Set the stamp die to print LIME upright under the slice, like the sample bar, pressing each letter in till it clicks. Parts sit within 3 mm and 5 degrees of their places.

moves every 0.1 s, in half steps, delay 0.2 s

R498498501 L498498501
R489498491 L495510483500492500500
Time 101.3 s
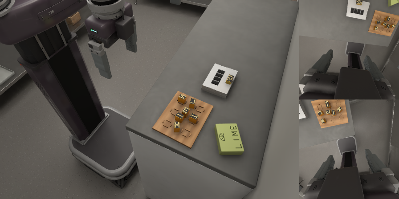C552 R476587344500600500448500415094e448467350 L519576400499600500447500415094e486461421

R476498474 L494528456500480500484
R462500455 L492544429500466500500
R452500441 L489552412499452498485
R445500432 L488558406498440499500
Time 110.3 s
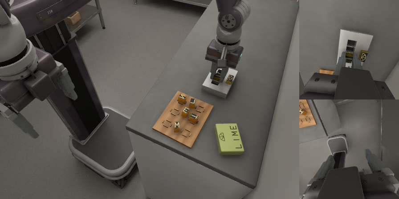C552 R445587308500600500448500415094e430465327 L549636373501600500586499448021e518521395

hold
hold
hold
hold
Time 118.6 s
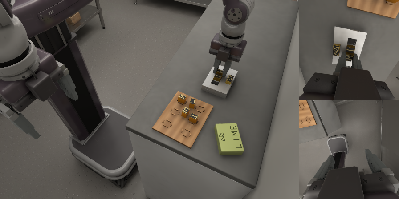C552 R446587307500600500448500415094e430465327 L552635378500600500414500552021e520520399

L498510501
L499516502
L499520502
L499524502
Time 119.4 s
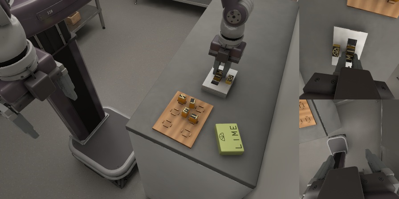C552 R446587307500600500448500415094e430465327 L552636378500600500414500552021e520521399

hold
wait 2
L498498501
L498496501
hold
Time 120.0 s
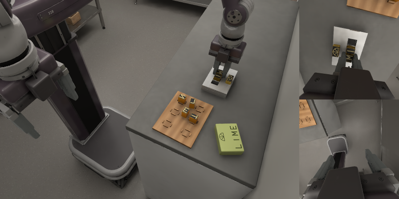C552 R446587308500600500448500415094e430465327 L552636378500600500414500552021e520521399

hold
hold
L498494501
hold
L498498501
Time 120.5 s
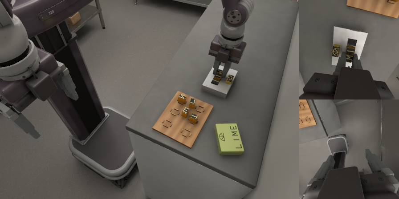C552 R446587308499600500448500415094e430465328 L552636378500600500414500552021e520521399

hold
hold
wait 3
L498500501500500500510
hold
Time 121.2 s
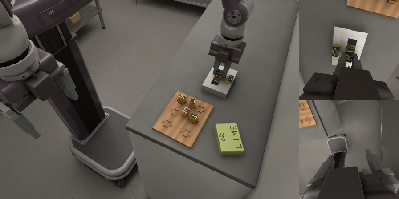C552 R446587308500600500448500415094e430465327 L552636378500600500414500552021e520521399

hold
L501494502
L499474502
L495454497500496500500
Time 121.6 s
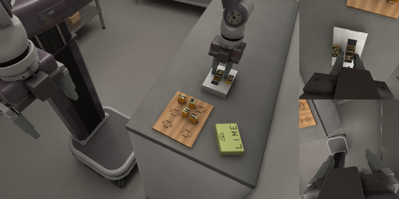C552 R446587307500600500448500415094e430465327 L552636378500600500414500552031e520521399

L476452474500472500500
L455462451500446500500
L442478435500428500500
L441490432501418502500
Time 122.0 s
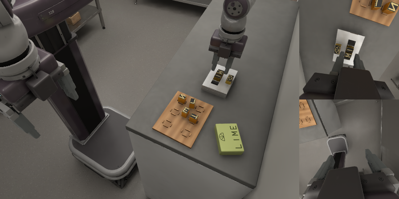C552 R446587308499600500448500415094e430465327 L548628373500600500406500534031e516513396

L443498433499414502500
L446500436498412501503
L447498438498412501500
L444498437499414502500
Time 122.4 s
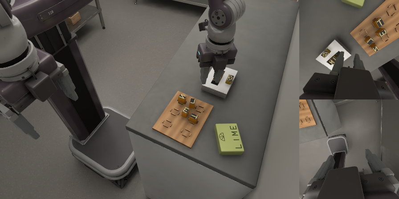C552 R446587307500600500448500415094e430465327 L536627359500600500403500475034e508512387

L441500432499418502500
L438506430498426501500
L451518445498448501500
L467524466498474501500
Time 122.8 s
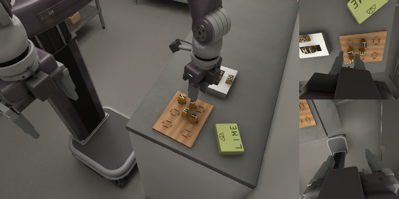C552 R446587307500600500448500415094e430465328 L525627345500600500433500426034e500514379

L485518485
hold
hold
hold
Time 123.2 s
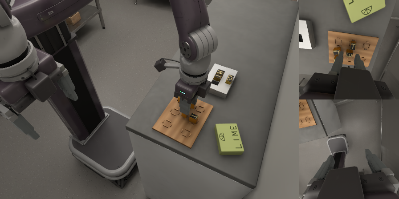C552 R446587307500600500448500415094e430465328 L520631340500600500442500418034e497519376

L499514502500498500500
L498528501500496500500
L498534501
L501526502
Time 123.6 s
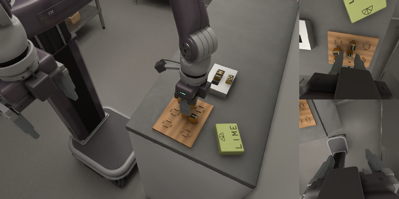C552 R446587307500600500448500415094e430465327 L520634340500600500443500418034e497521376

L499514502
L499504504
hold
L499498502500500500466
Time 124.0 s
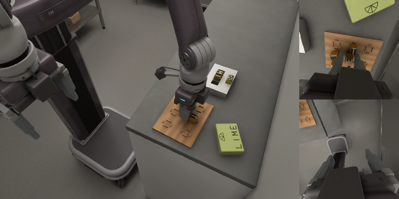C552 R446587307500600500448500415094e430465327 L520638340500600500444500417034e497525375

hold
hold
hold
hold
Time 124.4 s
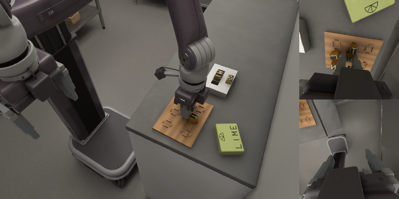C552 R446587307500600500448500415094e430465327 L520638340500600500444500417021e497525375

hold
L501468502
L504440507500496500500
L523436531500470500500
L544454560500442500500
L557474575500422500500
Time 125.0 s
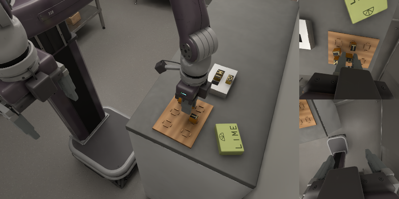C552 R446587307500600501448500415094e430465327 L522629342500600500451500413021e498516377

L560490579500412500500
L558498573500408500500
L554498572500406500500
L554498572500406500500
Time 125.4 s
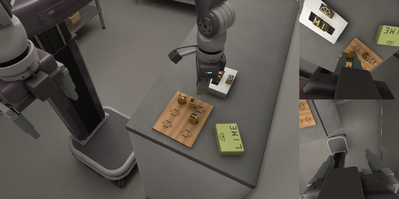C552 R446587307500600500448500415094e430465327 L534626356500600500509500400021e506512386

L556498573500408500500
L560500580500410500500
L563502582502420499500
L553508568501444498500
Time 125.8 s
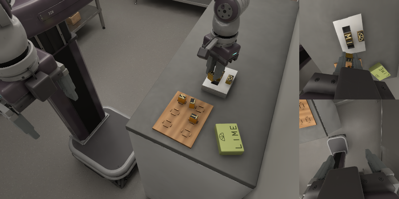C552 R446587307500600500448500415094e430465327 L546626371500600500569500427021e515511396

L537512550501472498500
L516510527
L505502509500498500500
hold
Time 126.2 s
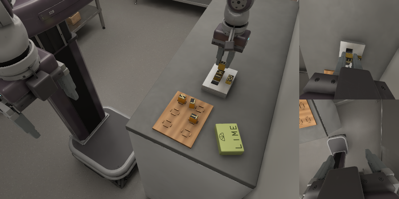C552 R446587308500600500448500415094e430465327 L555628382500600500585500448021e520514402

hold
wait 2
L498500501
L499504502
L497508503
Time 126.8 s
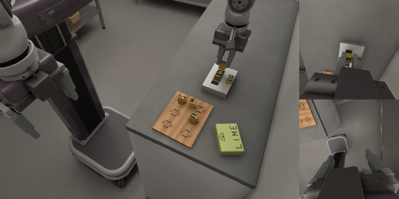C552 R446587308500600500448500415094e430465327 L555628382500600500586500448021e520514403

L497510503
L499510502499500498500
L501510502
L498510501
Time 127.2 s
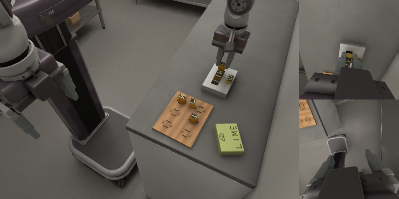C552 R446587307500600500448500415094e430465327 L555631382500600500586500448021e520516402

L498508501
L498508501
L499510502
L499510502
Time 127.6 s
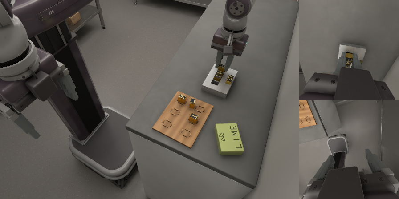C552 R446587307500600500448500415094e430465327 L555633382501600500586500448021e520518402

L498510501
L498510501
L498510501
L499512502
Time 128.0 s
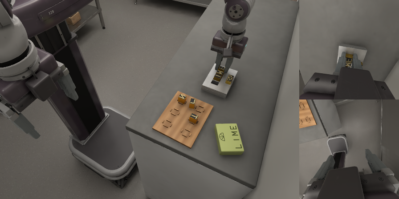C552 R446587307500600500448500415094e430465327 L555636382501600500586499448021e521520402

L497516503
L496520501
L496524501
L501500502
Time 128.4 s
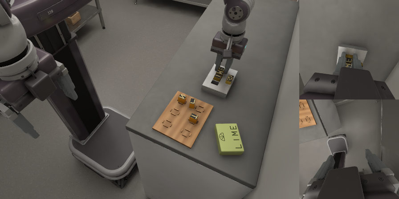C552 R445587308500600500448500415094e430465327 L555636382501600500586499448021e521521402

L499500502
hold
hold
hold
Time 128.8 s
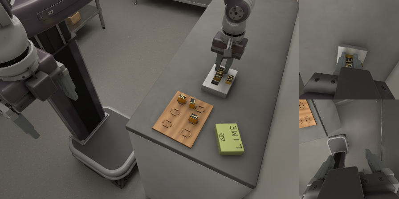C552 R446587307499600500448500415094e430465327 L555636382501600500585500448021e521521402

hold
L496496501
L496492501
hold
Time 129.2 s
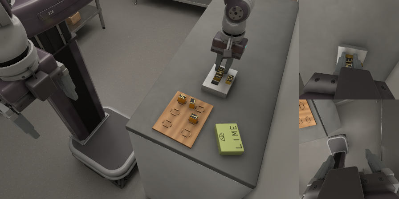C552 R446587307500600500448500415094e430465327 L555636382501600500586499448021e521521402

hold
hold
L496496501500500500510
L497500503
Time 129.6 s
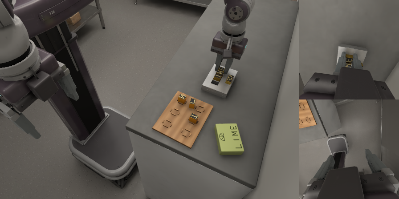C552 R446587307499600500448500415094e430465328 L555636382501600500586499448021e521520402

hold
L501496502
L500474500
L495454495500506500500
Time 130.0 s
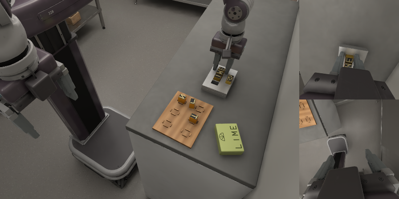C552 R446587308500600500448500415094e430465327 L554636383501600500586499448031e521520402

L473452472500532500500
L453462445500560500500
L440478430500580500500
L440492428501590502500
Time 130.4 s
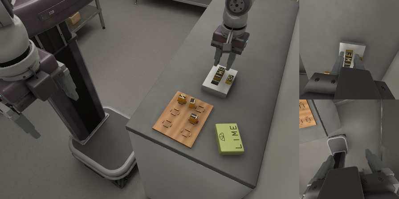C552 R446587308499600500448500415094e430465327 L552628379501600500577499436031e517512399

L442498429501594502500
L443500431500594500500
L439502426500592500500
L437506424500586500500
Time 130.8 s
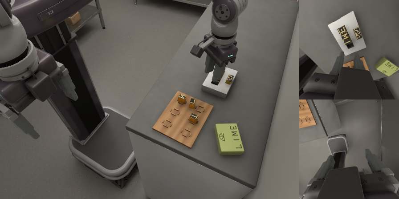C552 R446587307500600500448500415094e430465327 L540626364500600500523500403031e509512389

L449516440498560501500
L464526462498532501500
L482520482
hold
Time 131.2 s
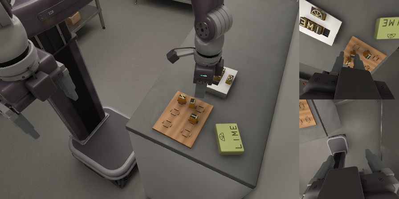C552 R446587307500600500448500415094e430465328 L528629350500600500471500404031e502516381

hold
L499498504500500500500
hold
hold
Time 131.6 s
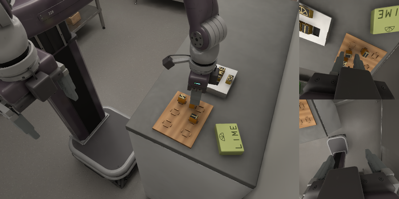C552 R446587307500600500448500415094e430465327 L527631348500600499469499405031e502517381

L498512501
L499526502501500502500
L499532502
L499528502
